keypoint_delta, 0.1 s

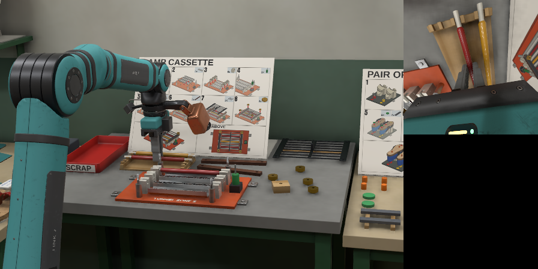R -148 570 1748, 1 100 0, 27 0 96, 12. Camera 598, -1 28 96, 100 4 0

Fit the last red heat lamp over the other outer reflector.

R500495500501501504498501496
